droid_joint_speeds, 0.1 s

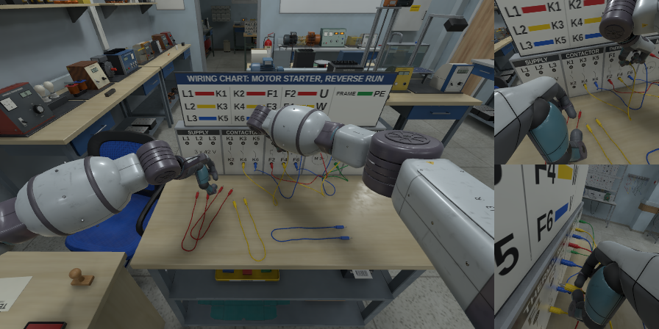R joints 95 16 -93 56 -135 98 -37, 933 -185 990, 34 -8 -94, -9 -99 5, 0, tips 24 43 133, 27 68 136, 9 56 78. L joints 70 52 -64 117 44 -61 78, 684 108 1025, 4 -42 -91, -100 -8 -1, 12, tips 24 -35 133, 26 -81 135, 9 -54 93. Torso joints 532. Base. Head 0 38. Camera 161 0 1521, 79 0 -62, 0 -100 0

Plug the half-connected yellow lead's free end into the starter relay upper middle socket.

[0.02, -0.04, 0.00, -0.11, 0.03, -0.05, -0.18, 1.00, 0.000, 0.000, 0.000, 0.000, 0.000, 0.000, 0.000, 0.000, 0.000, 0.00, 0.00, 0.00, 0.00, 0.00, 0.00, 0.00, 0.89, 0.000, 0.000, 0.000, 0.000, 0.000, 0.000, 0.000, 0.000, 0.000, 0.000, 0.000, 0.000, 0.00, 0.00, 0.00]
